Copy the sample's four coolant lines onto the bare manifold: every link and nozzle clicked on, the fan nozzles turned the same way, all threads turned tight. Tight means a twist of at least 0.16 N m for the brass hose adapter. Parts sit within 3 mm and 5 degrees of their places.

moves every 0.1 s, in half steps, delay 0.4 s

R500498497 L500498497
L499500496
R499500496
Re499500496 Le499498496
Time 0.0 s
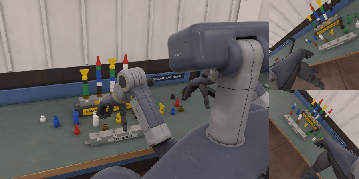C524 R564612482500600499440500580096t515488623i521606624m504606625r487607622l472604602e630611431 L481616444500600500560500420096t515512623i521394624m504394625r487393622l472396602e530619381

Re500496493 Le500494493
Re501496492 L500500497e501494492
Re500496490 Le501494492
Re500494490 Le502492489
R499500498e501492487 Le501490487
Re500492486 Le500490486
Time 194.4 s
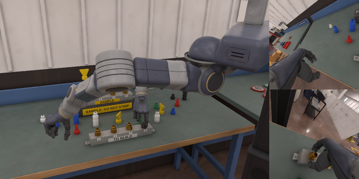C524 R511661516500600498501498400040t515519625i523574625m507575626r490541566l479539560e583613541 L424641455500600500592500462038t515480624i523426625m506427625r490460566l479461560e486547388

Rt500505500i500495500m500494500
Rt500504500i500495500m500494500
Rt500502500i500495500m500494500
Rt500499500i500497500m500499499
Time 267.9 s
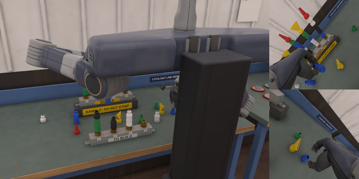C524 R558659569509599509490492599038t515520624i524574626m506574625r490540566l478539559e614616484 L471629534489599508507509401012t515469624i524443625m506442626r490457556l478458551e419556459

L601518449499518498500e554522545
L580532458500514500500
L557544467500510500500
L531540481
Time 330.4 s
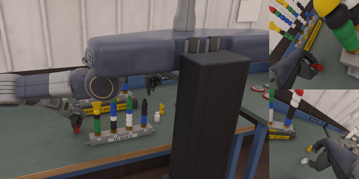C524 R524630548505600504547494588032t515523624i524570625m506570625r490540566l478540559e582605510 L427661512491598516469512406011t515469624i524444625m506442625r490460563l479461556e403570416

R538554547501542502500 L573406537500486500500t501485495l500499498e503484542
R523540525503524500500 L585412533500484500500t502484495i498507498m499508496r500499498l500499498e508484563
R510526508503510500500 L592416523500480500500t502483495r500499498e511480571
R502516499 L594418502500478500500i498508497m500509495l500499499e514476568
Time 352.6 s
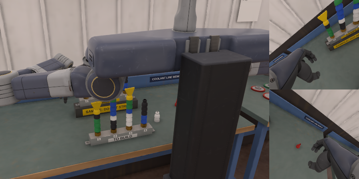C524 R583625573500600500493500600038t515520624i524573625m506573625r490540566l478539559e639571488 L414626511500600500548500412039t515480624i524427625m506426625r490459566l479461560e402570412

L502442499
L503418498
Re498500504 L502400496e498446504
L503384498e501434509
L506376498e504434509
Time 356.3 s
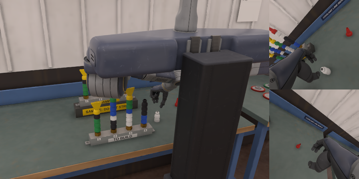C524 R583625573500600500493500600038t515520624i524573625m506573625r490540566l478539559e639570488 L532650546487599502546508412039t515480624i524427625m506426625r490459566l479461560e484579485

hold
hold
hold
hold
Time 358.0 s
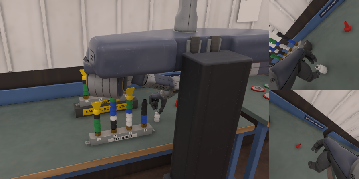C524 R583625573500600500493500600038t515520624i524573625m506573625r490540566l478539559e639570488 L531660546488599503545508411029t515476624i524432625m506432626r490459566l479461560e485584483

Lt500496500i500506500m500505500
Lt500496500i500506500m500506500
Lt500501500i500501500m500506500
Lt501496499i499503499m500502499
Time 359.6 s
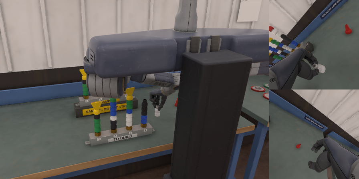C524 R583625573500600500493500600038t515520624i524573625m506573625r490540566l478539559e639570488 L531648546488599504545509411012t515470624i524443625m506442626r491460560l479461554e481577485

L446412420500546500500m500510495r500499499l500499499e383446473
L443424413500552500500e376448456
L447438415498550501500
L454454425498544501500r500499499
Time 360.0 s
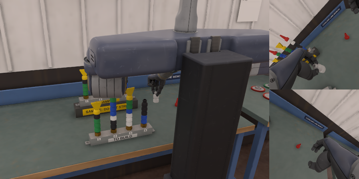C524 R583625573500600500493500600038t515520624i524573625m506573625r490540566l478539559e639570488 L525623536489599506525509404012t515469624i524443625m506442625r490459557l479459552e462563485

L471484452498528501500
L489510478498514501500
L497516492
L498510497
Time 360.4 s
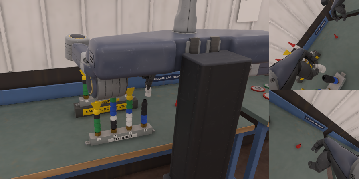C524 R583625573500600500493500600038t515520624i524573625m506573625r490540566l478539559e639571488 L513609519491599510489509401012t515470624i524443625m507442625r490458556l478459551e437554475

L498506497
hold
hold
hold
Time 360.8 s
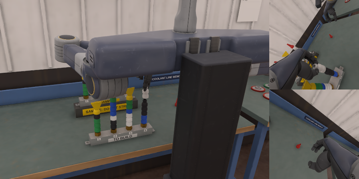C524 R583625573500600500493500600038t515520624i524573625m506573625r490540566l478539559e639571488 L512612516491599510483508402012t515470624i524443625m507442625r490458556l478459551e433555473

hold
hold
hold
L498504494504502502500
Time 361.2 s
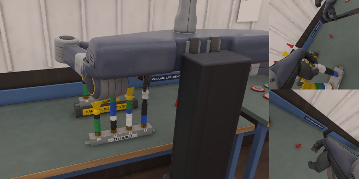C524 R583625573500600500493500600038t515520624i524573625m506573625r490540566l478539559e639571488 L512612516491599510483508402012t515470624i524443625m507442625r490458556l478459551e433555473

L500508493505502504500
L500510493502500503500
L499512496
L499514498
L499514498e501502502
L498516497
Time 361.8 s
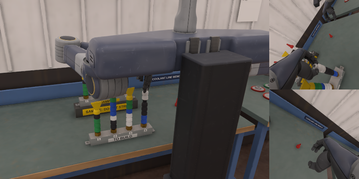C524 R583625573500600500493500600038t515520624i524573625m506573625r490540566l478539559e639571488 L512614515489599512482510402012t515470624i524443625m507442625r490458556l478459551e434556473

L497516495
L495522493
L494528492
L493536493
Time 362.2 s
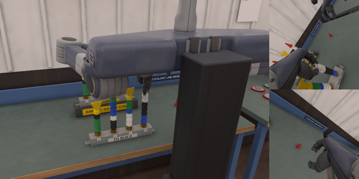C524 R583625573500600500493500600038t515520624i524573625m506573625r490540566l478539559e639570488 L512617516489599512482510402012t514469624i524443625m507442625r490458556l478459551e434557474

L493540493
hold
hold
L495528493
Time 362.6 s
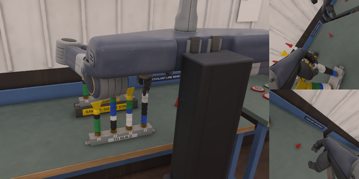C524 R583625573500600501493499600038t515520624i524573625m506573625r490540566l478539559e639570489 L512617515490598514482512402012t514468624i524442625m507441625r490458556l478459551e434558473

L497518495494500502500
L498510497e504496502
L498502497e503490500
Le500496500
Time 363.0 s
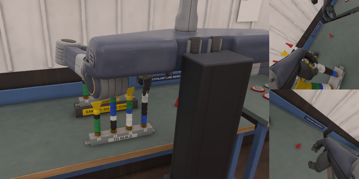C524 R583625573500600500493500600038t515520624i524573625m506573625r490540566l478539559e638571489 L512617515490598514482512402012t513468623i524442625m507440626r490458556l478459551e434559473

hold
L498502494
Lt503481494m499511495r500499500
hold
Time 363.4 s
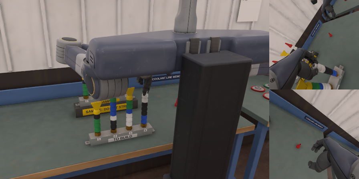C524 R583625573500600500493500600038t515520624i524573625m506573625r490540566l478539559e639571489 L512617515489599513482511402012t513468623i524442625m507440626r490458556l478459551e434557474

R497498500 Lt502486496i498508498m499509497
R492500506 Lt501495499i499503499m500503499r500501500
R486506515502500496500 Lt501501500i500499500m500499500r500501500
R476528529507500493500 Lt501502500i500498500m500497500
R467550543509498491500e462520544 Lt501503500i500497500m500496500
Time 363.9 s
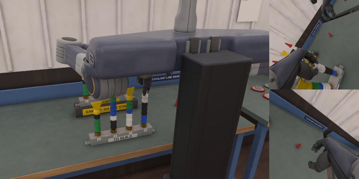C524 R583625573500600500493500600038t515520624i524573625m506573625r490540566l478539559e639571489 L512617515489599513482510402012t513468624i524442625m506440626r490457556l478459551e435557474

R458570554510498490500 Lt501504500i500496500m500496500
R454580559512498489500 L498498497t501512500i501485499m500487499r500502503l500500503
R458578552512498489500 L498476497t501519501i501474499m500480499r500502506l500501503
R466566541511498492500e445538534 L498448497t501517500i499477499m500481499r500500505l501502506
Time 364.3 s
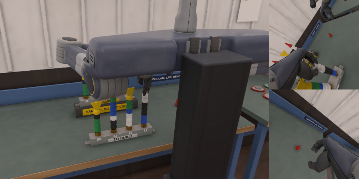C524 R579630579503600503493497600038t515520624i524573625m506573625r490540566l478539559e633573495 L512617515489599512482510402016t513470624i524440626m506438626r490458556l478459551e435557474

R478548525508500494500e460522523 L493428497500498500500t501510500i499488500r500500503
R491530509e476516512 L482418503500496500500i499498501m500496500r500500502l500500503
R498516501 L447434518499490498500r500500502l500500502
R497508500 L409462535498484497500r500500502l500500502
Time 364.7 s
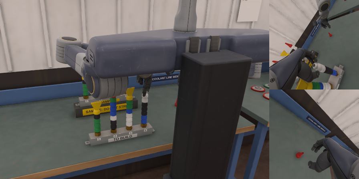C524 R571647592511599510491491599038t515520624i524573625m506573625r490540566l478539559e621583505 L511614515489599512482510402047t514484624i525421625m506423626r490460560l478459554e434554473

R497504500 L388490540497480495500r500500502e441508444
L382508537497478495500r500500502e445512443
L381518530497476495500e451518444
R500498497 L383524521497476495500e456524445
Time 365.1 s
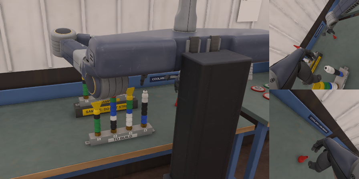C524 R569653595513598513491488599038t515520624i524573625m506573625r490540566l478539559e618585506 L503599519489599511488510401060t515491624i524415626m506415626r490459563l479460558e427549466

L382528510498476497500e459524441
L381528501498478497500e459526436
L382530488498478494500e463524430
L383532477498476494500e469520429
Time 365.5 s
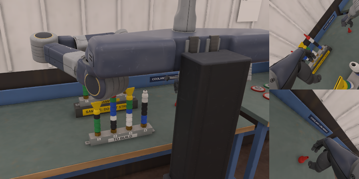C524 R569654595513598513491488599038t515520624i524573625m506573625r490540566l478539559e618585506 L478601527492599506506506400060t515491624i524415626m506415626r490459565l479461559e415552453

L387534467498476497500e472524429
L389532461498478497500e478526427
L393536453499478496500e482524422
R499502496 L400540448499480496500e489524425
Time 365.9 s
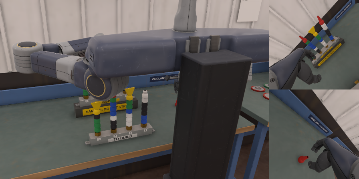C524 R569654595513598513491488599038t515520624i524573625m506573625r490540566l478539559e618586506 L452608526495600503523504403060t515491624i524415626m506415626r490459565l479461559e407557437

L414534455499482496500e493522434
L432536462499486496500e498524452
L459532477499492498500e500518476
L485526489e501514494
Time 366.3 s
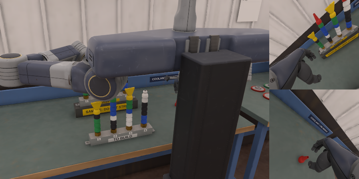C524 R569654595513598513491488599038t515520624i524573625m506573625r490540566l478539559e618585506 L427616518498600501540501408060t515491624i524415626m506415626r490459565l479461559e402562420

L497516495e500506500
L499508498501498502500e501504504
hold
L500500497500500500500
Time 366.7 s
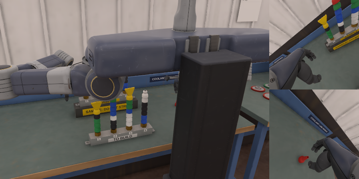C524 R569654595513598513491488599038t515520624i524573625m506573625r490540566l478539559e617585506 L415624511501600500547499412060t515491624i524415626m506415626r490459565l479461559e402567412

L500500497
hold
hold
hold
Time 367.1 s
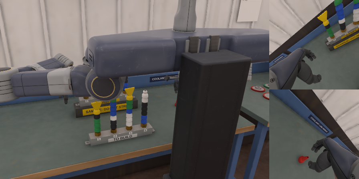C524 R569654595513598513491488599038t515520624i524573625m506573625r490540566l478539559e617585506 L414626511500600500548500412060t515491624i524415626m506415626r490459565l479461559e402567412

hold
L503498498
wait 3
R499520498502498499500t500504500i500496500m500495500
R498542497502496499500
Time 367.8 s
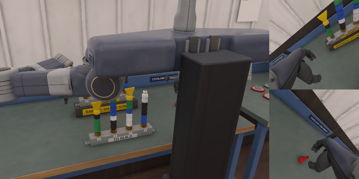C524 R569654595513598513491488599038t515520624i524573625m506573625r490540566l478539559e617585506 L415626511500600500548500412060t515491624i524415626m506415626r490459565l479461559e402567412

R498554497i500496500m500495500 L502500499
R499554498t500503500i500496500m500495500
R500540497t500503500i500496500m500495500
R500522497i500496500m500495500
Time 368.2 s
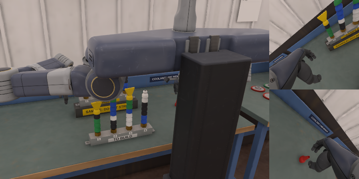C524 R568658595513598514489488599032t515522624i524570625m506570625r490540566l478539559e616588506 L415626511500600500548500412060t515491624i524415626m506415626r490459565l479461559e402567412

R502508499t500503500i500496500m500495500
R500502497t500503500i500496500m500495500
Rt500503500i500496500m500495500
Rt500503500i500495500m500495500
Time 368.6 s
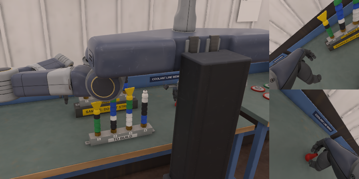C524 R568667595513598514489488599024t515525624i524566625m506564625r490540566l478539559e613593505 L415626511500600500548500412060t515491624i524415626m506415626r490459565l479461559e402567412

Rt500503500i500495500m500495500
Rt500499500i500495500m500499500
Ri499495500m500501499
Ri499495500
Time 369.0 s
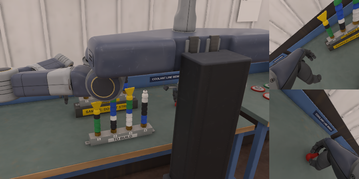C524 R568668595513598514489488599016t515528624i524561625m506559626r490540566l478539559e613593505 L415626511500600500548500412060t515491624i524415626m506415626r490459565l479461559e402567412

Rt500505499i499499499m500497499
R502496499t501510498i499498499m500494499r500500498l501500499
R502480499r500500497l501501498e505484507
R498458494l501500497e512474506
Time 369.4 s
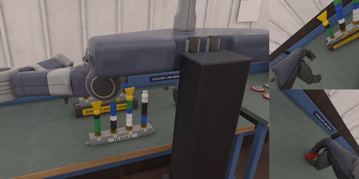C524 R568668595513598514489488599015t515526624i524556626m506558625r490540566l478539559e613593505 L415626511500600500548500412060t515491624i524415626m506415626r490459565l479461559e402567412

R487440478500496500500t500509498i499495498m499495498r500500497e522470499
R473430458500492500500t500511498m499494497r500500497l500500498e527472493
R458428437500488500500t500512497i499494498m499493497l500500498e529474489
R446428423498486501500t500513497r500500497l500501498e524472493
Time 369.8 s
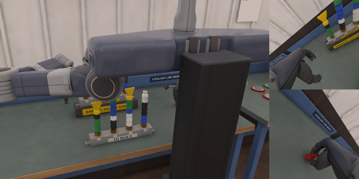C524 R568663594513598514489488599012t516529624i523556626m507556626r490540563l479539557e615590506 L415626511500600500548500412060t515491624i524415626m506415626r490459565l479461559e402568412

R443430415498486501500t500514496i499494498m500492496r500501498l500501498e519470496
R442430414500484500500t501515496i499493498m500491496r500501498e512474499
R442432414500484500500t501517495i499492497l500501498e503474505
R441434412498484501500t501518495m499490495r500501498e495474511
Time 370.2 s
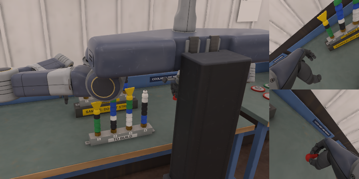C524 R559648582512598515481487597011t515530624i523556625m506556625r490540560l479539555e622584503 L415626511500600500548500412060t515491624i524415626m506415626r490459565l479461559e402567412

R439434413498484501500t501519494i498492497m499489495e490470517
R439434413499484498500
R438434412499484498500r500501499l500501499
R438436412498484501500e463474531
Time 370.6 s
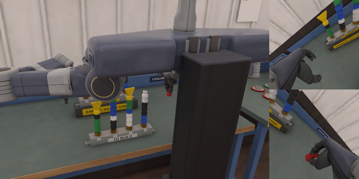C524 R546633563509598517469487594010t515530624i524555625m507556626r490541558l478541552e624579503 L415626511500600500548500412060t515491624i524415626m506415626r490459565l479461559e402567413

R439436411498484501500e458470534
R439438411500484500500e444466539
R439440411500484500500e436466541
R441442412497484500500m499488494r499501499e424470539
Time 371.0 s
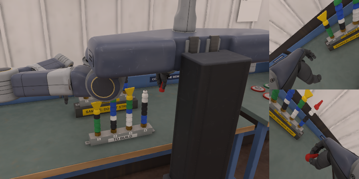C524 R532619545508598517458487590010t515530624i523555625m507556626r490542557l478542551e619572509 L415626511500600500548500412060t515491624i524415626m506415626r490459565l479461559e402567413

R445454419497484500500e423470533
R454472432500488500500
R473496458500494500500t500516495i499493497m498489494
R491518484t500513496i499495498m498490495
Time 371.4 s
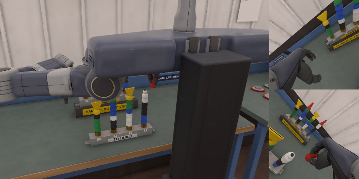C524 R518605525506598518447488584010t515530624i523555625m507556626r490542557l478542551e605565518 L415626511500600500548500412060t515491624i524415626m506415626r490459565l479461559e402567413

R500520497498498501500
R503512498m499491495
R503506498
R502502499
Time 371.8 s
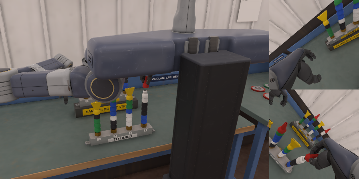C524 R511604516505598518443488581010t515530624i524555625m506556626r490543556l478542551e594563521 L414626511501600500548500412060t515491624i524415626m506415626r490459565l479461559e402568413

R502500499
hold
hold
hold
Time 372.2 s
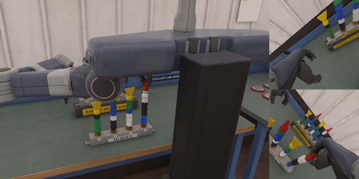C524 R511606516504598518442488581010t515530624i524555625m506555625r490543556l478542551e594564521 L415626511500600500548500412060t515491624i524415626m506415626r490459565l479461559e402568413

hold
hold
R504500499
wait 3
R498502501502500496500
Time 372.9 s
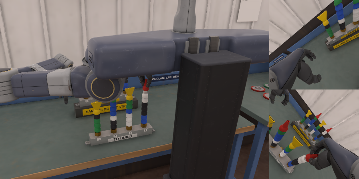C524 R511606516504598518442488581010t515530624i524555625m506555625r490543556l478542551e595565521 L414626511501600500548500412060t515491624i524415626m506415626r490459565l479461559e402568413

R497506502503500493500
R498510501
R502514499
R503516498
